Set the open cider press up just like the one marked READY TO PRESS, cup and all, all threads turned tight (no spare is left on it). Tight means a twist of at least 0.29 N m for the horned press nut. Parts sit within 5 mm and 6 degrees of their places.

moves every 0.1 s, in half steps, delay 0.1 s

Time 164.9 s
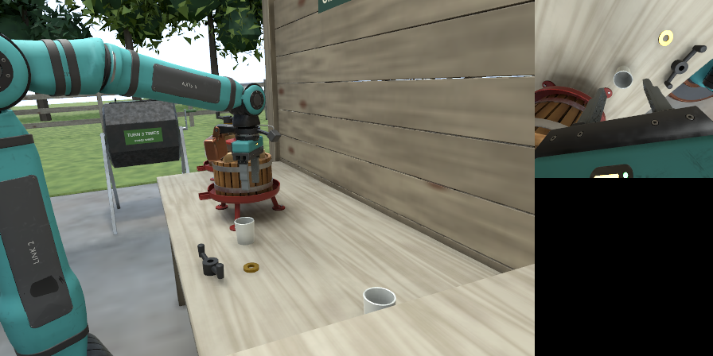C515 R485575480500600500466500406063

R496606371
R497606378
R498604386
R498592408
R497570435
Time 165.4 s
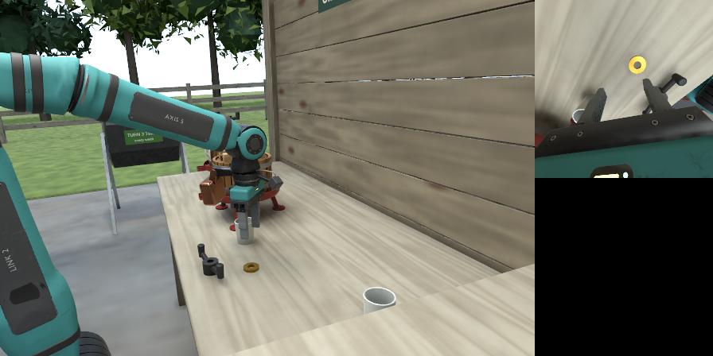C515 R485596458499600501465501406063

R499542461
R499520482
hold
hold
hold
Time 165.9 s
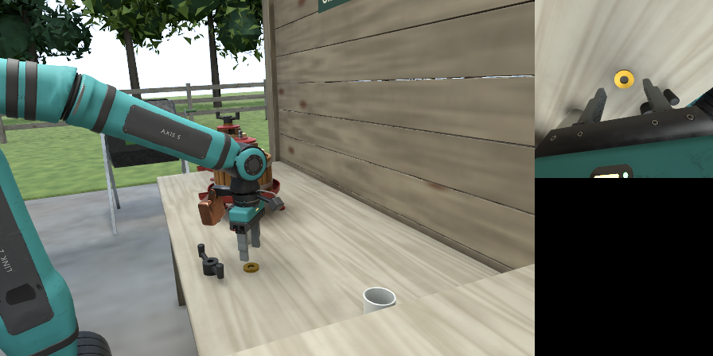C515 R485602453500600500465500406063

hold
hold
R498498502
hold
R498498502
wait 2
R498510498
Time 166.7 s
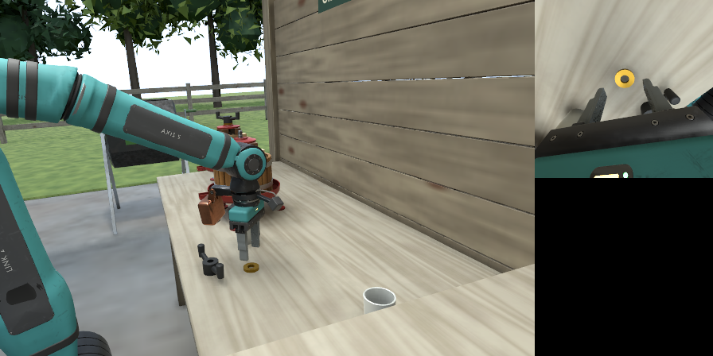C515 R485602453500600500465500406063

R498522498
R496540497
R498548498
R498544498
R498532498
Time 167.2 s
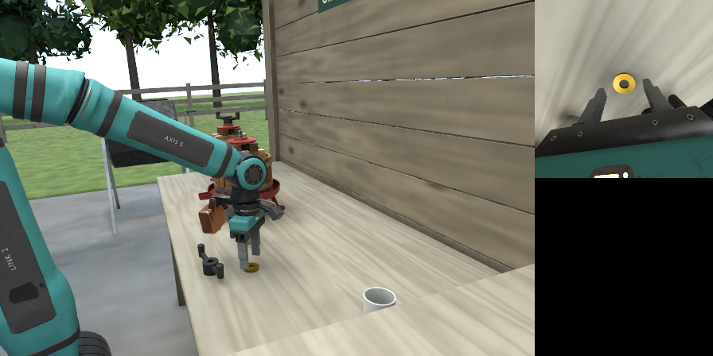C515 R485609453500600500465500406063

R498516500
hold
hold
hold
R498498498500500500460
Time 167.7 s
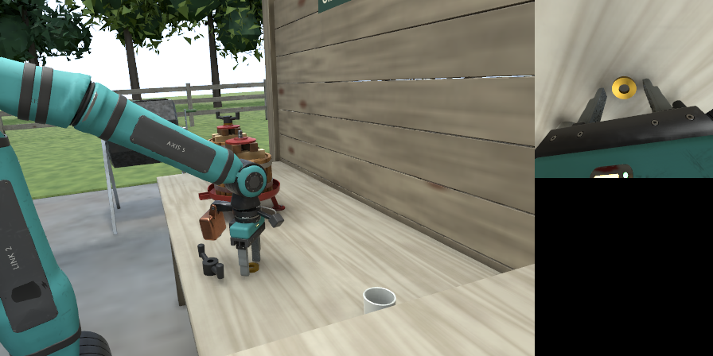C515 R484612453500600500465500406062

R498498498500500500460
R498498500500500500460
R498498500500500498490
R500496500500500498490
R500480500500500500490
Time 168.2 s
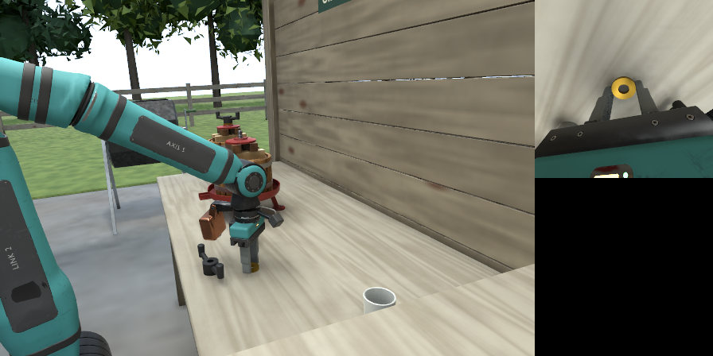C515 R484612453500600500465500406038

R499456506
R495420528
R493392552500502500500
R492376582
R490374600500504500500
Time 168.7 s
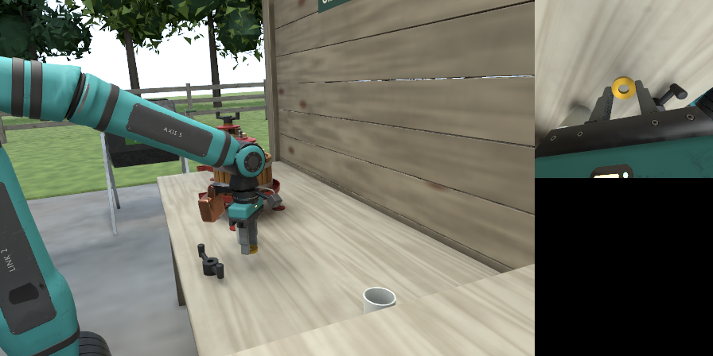C515 R484595460500600500465500406038

R488380614500504500500
R487382620
R486384623502504500500
R488386626502504500500
R488388626502504500500
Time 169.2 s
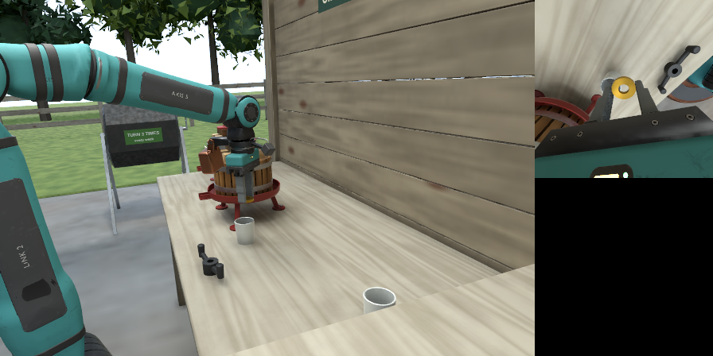C515 R482570486500600500462500408038

R488390626500504500500
R486390625500504500500
R486390627502504500500
R487390628502504500500
R487392630502504500500
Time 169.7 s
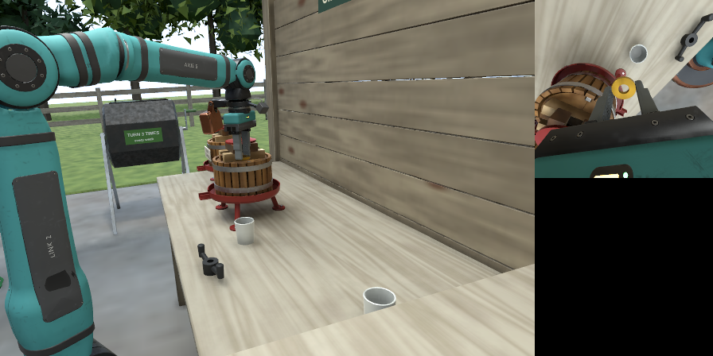C515 R479547513500600500459500409038

R487396632500504500500
R484406635
R484434635
R483466629502502500500
R484498601
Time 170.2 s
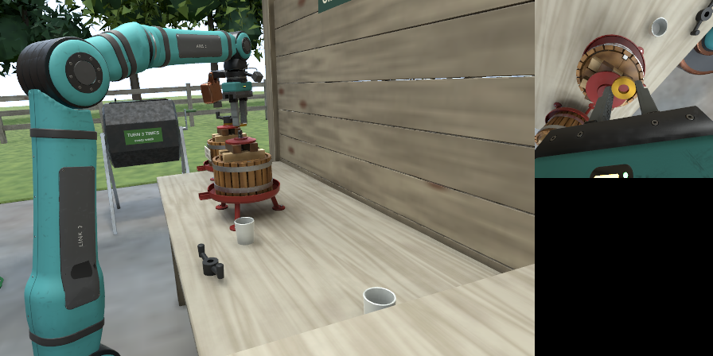C515 R477530541500600499457500410038

R488516565502500500500
R493516529
hold
hold
R500498498
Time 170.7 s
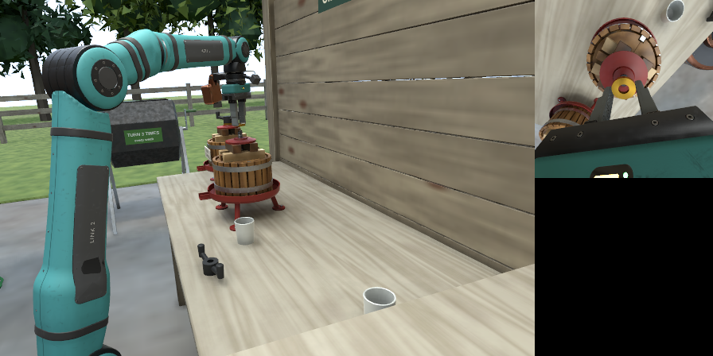C515 R475533550500600500457500410038

hold
hold
hold
hold
R501496494
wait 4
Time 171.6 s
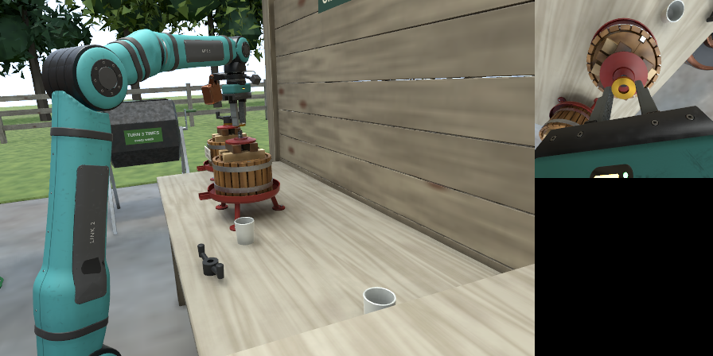C515 R475533550500600500457500410038

R498504498
R498514498
R498526500
R498532498
R498536498
R499534496
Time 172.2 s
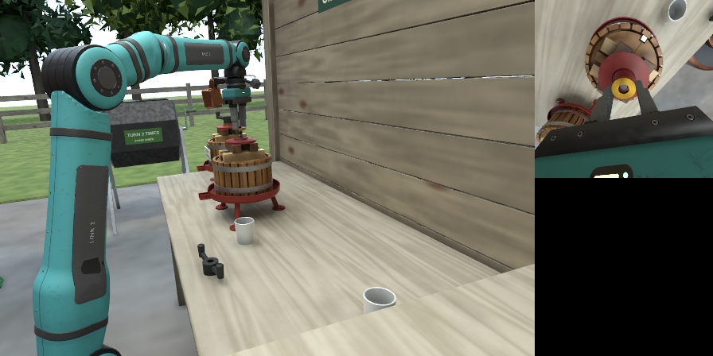C515 R475538550500600500457500410038

R500528498
R500518498
R500510498
hold
hold
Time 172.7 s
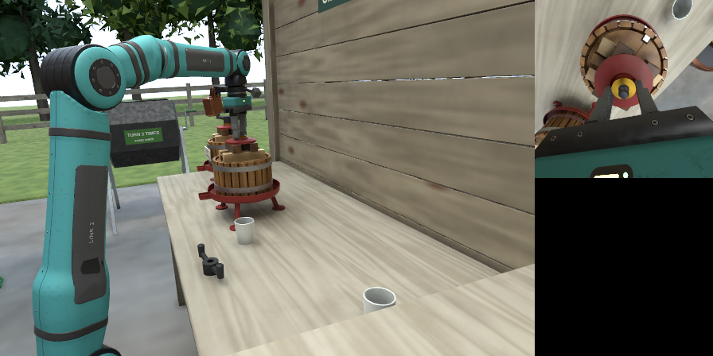C515 R475543550500600500457500410038

R499498496500500500525
hold
hold
R500498498
R500494498
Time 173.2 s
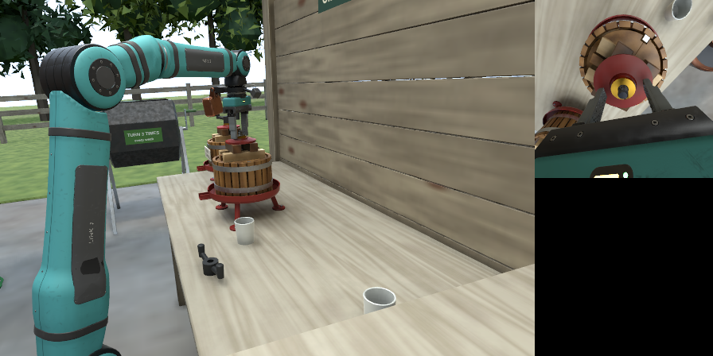C515 R475543550500600500457500410063

R500480498
R505460493500500498500
R523438472497496493500
R543432443494494487500
R549458407491488480500
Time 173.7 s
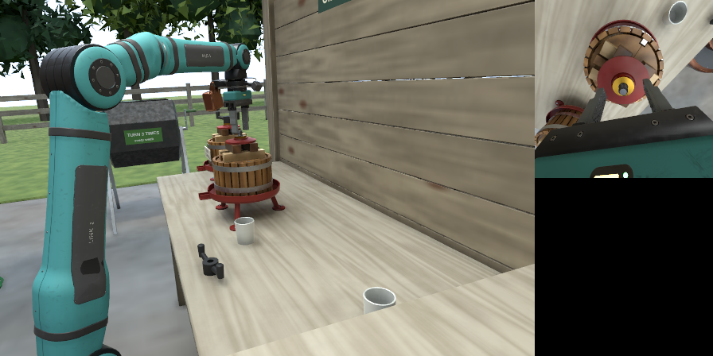C515 R478535547503600499459500409063

R544500380490484476500
R532542367491482472500
R520568365491480472500
R510586374491480472500
R503598383492478474500
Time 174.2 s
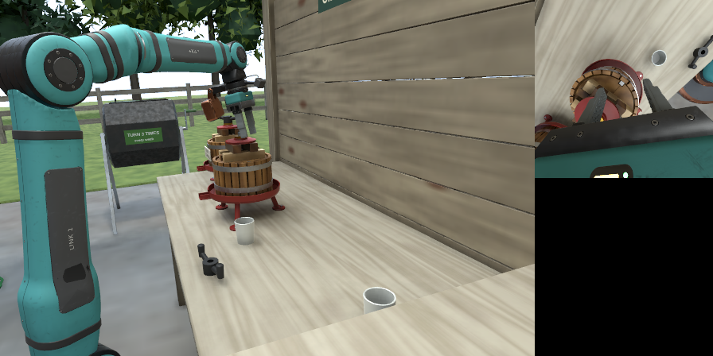C515 R485542521523597494471501404063

R496608396494478477500
R490616405494478477500
R486624416496480479500
R484628428497482481500
R482626440498486487500
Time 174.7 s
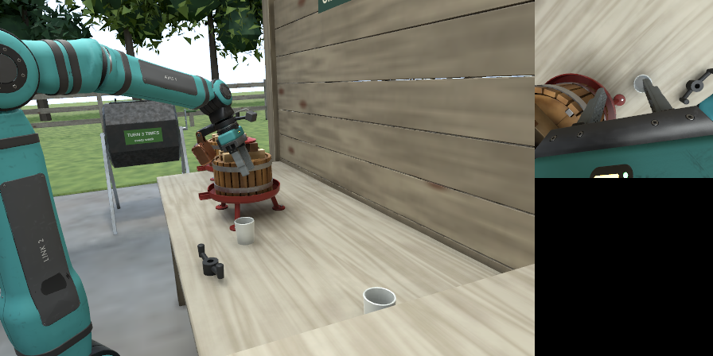C515 R483568501539592495486500401063

R482618450499490494500
R486592463
R490564476
R494534487
hold
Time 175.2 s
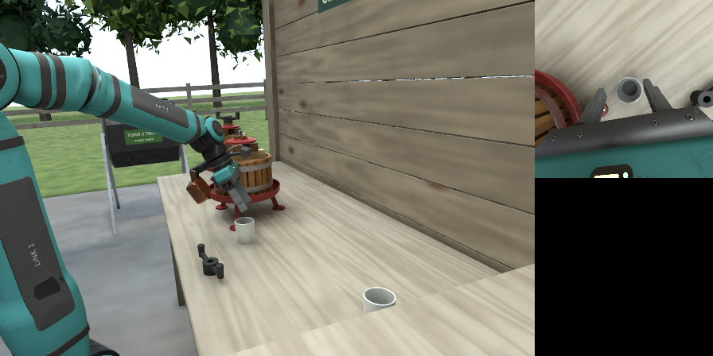C515 R481587494542590496491500400063

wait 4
R500498500
R498498502
hold
hold
hold
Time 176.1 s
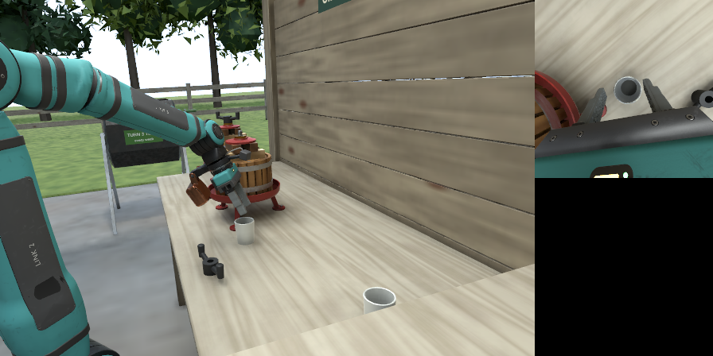C515 R480587494542591496490500400063

R501514496500498500518
R499532494
R499556492
R499570494
R499562496
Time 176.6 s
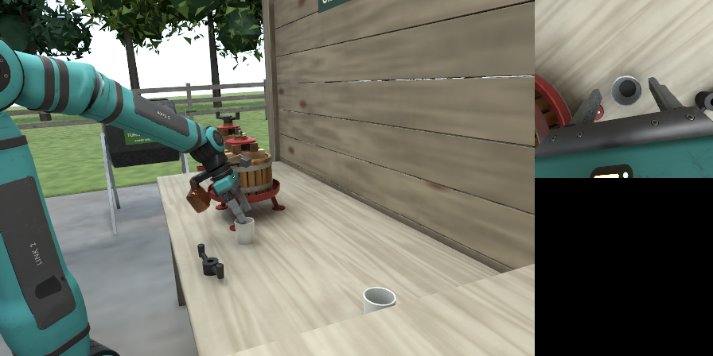C515 R480595493542591496491500400081

R498546498
R498522498
hold
hold
hold
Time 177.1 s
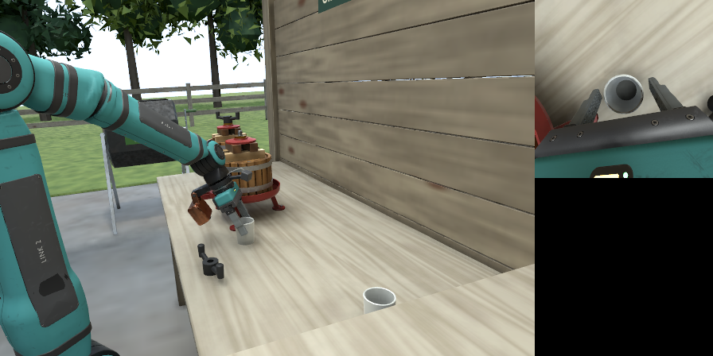C515 R480602493542591496491500400081

R498498500500500500460
R498498500500500500460
R500498500500500500460
R500498498500500500490
R500496498500500500490
R496480497500500500490
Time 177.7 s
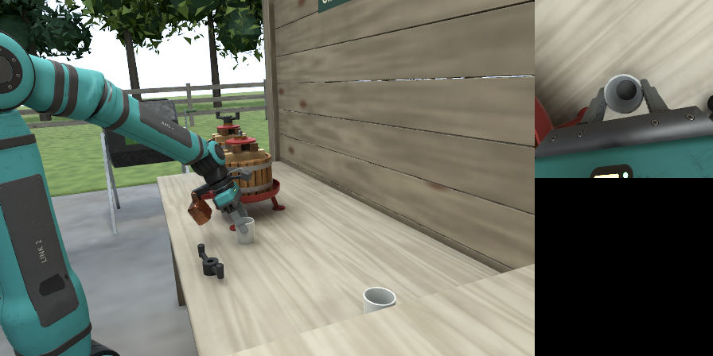C515 R480602493542591496491500400056

R489460502
R455440512502496500500
R414434525502490500500
R377446541500486498500
R358468556500484500500
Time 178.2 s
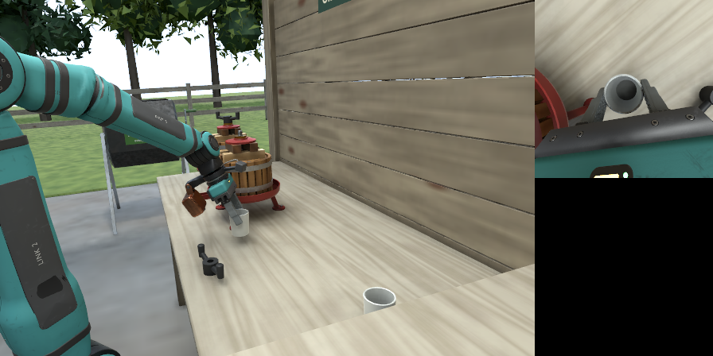C515 R472592496542591498494500400056

R352488569500484500500
R350500579500484502500
R354510590500484502500
R365516598500486502500
R391526609
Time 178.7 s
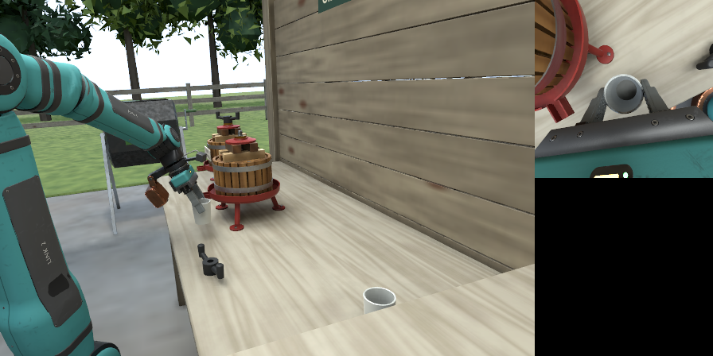C515 R439591515543590502507500400056

R422534610
R457536592
R484532566
R498520534
R502508513502500500500
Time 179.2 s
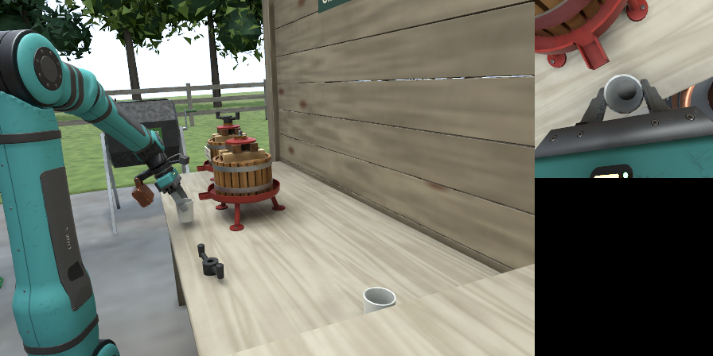C515 R429598532542591503508499400056

R502500502
hold
hold
hold
R508498499
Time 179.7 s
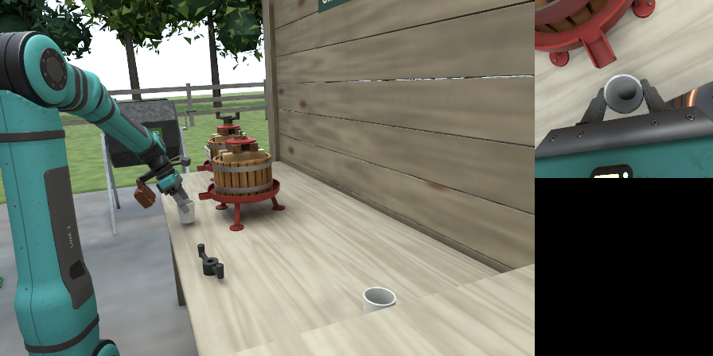C515 R429598533542591504508500400056

R516500503
R529502509
R536506513
R540508513
R539510511
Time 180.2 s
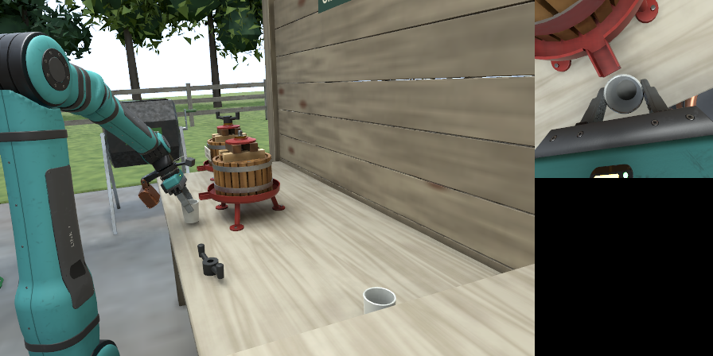C515 R434599535542591503508500400056

R529510507
R518508503
R508506501
hold
hold
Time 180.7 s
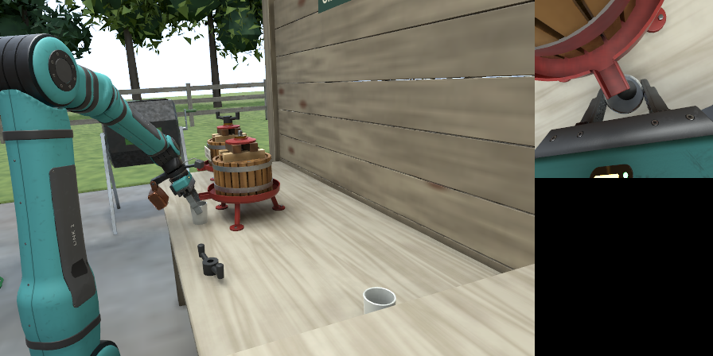C515 R439602537542591503508500400056

hold
R500500498500500500517
hold
hold
hold
R498486498
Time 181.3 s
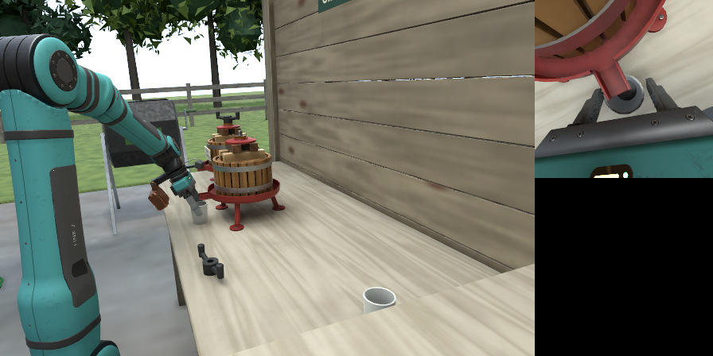C515 R439602537542591503508500400073

R498470498
R496438497502502502500
R491402496501508504500
R492382476500518510500
R498386441499528516500
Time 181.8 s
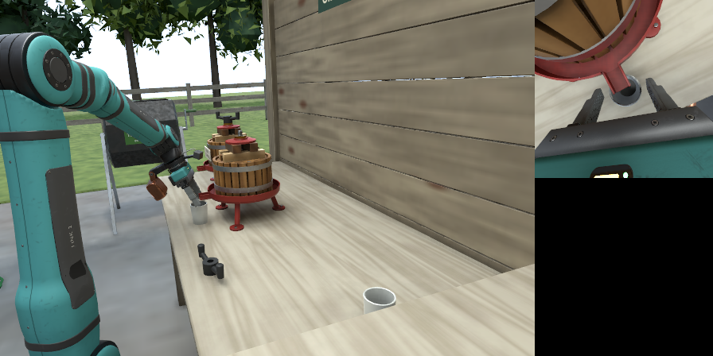C515 R438588536540592502504500400073

R512418400500540522500
R523456372502546525500
R531490357504550525500
R536510352506550525500
R539520350508550524500
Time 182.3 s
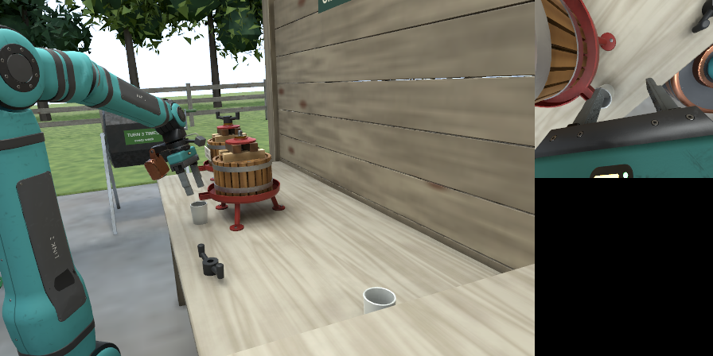C515 R442579511523597494472500404073

R540524353508550522500
R540528355509548520500
R542530355509546518500
R542532355509542516500
R542534355510538514500
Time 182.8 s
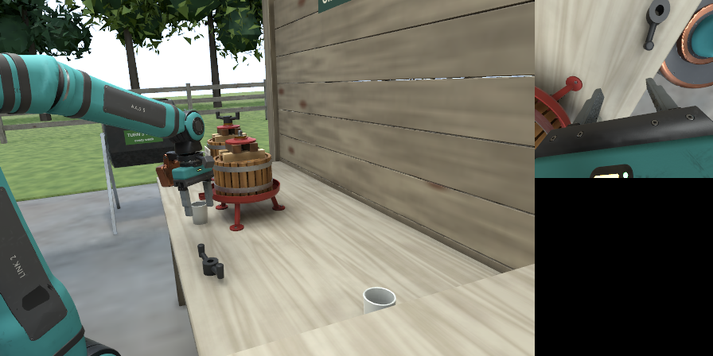C515 R451585480505600497441500419073

R541538361508530510500
R541542371505520505500
R535542393502512502500
R526536423
R514526454
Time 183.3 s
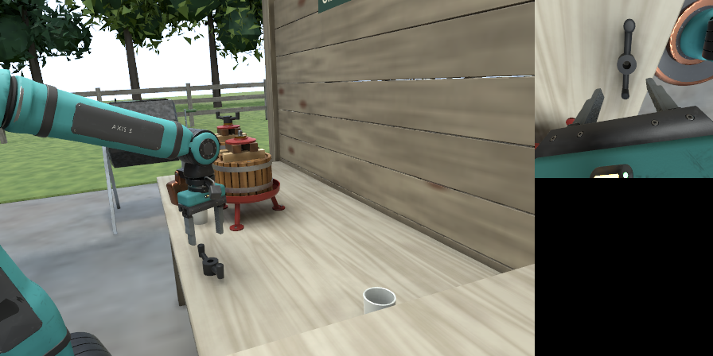C515 R458594454499600501429500430073

R508512477
hold
hold
hold
hold
R498516500500500500490
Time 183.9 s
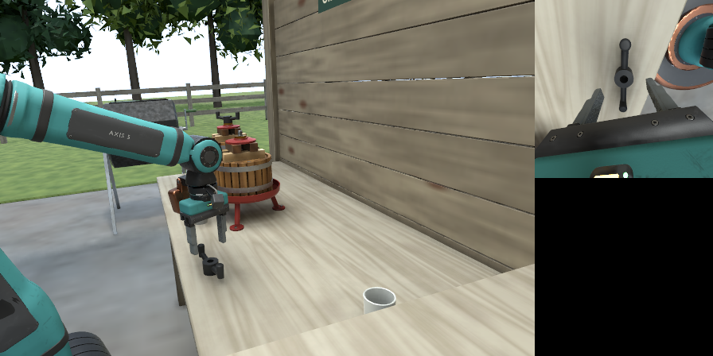C515 R459596452500600500429500430073

R498534498
R498558498
R500570500
R498564500
R498548500
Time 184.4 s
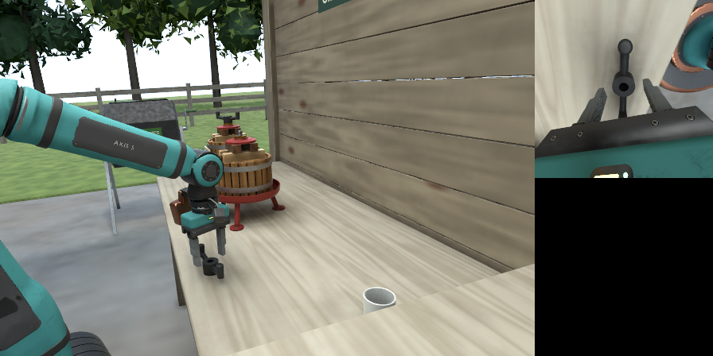C515 R459608452500600500429500430063

R498524498
hold
hold
hold
R498498500500500500460
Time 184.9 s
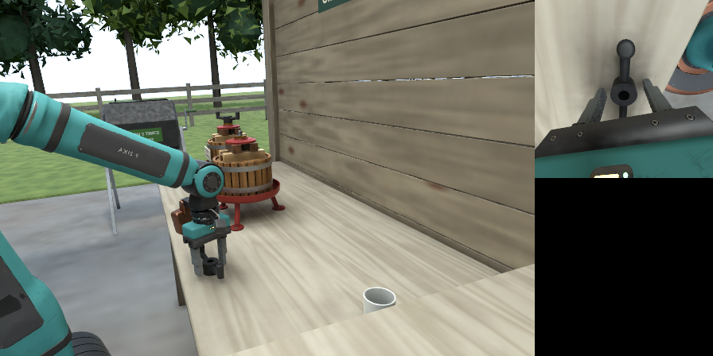C515 R459610452500600500429500430063

R498498500500500500460
R498498500500500498460
R498498498500500498490
R498496500500500500490
R500482500500500500490
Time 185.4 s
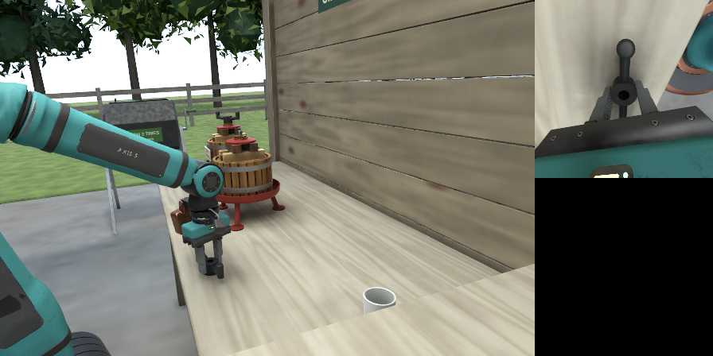C515 R459610452500600500429500430038

R501460504
R502426523
R506398546
R510382571500498500500
R513378590
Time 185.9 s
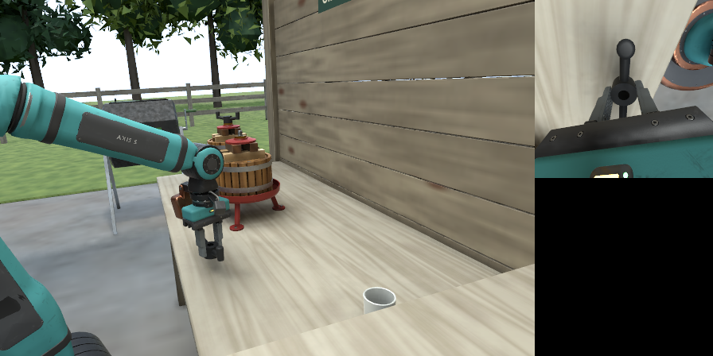C515 R460596458500600500429500429038

R514382602
R515388608500498500500
R517392613
R517396613502496500500
R516396615
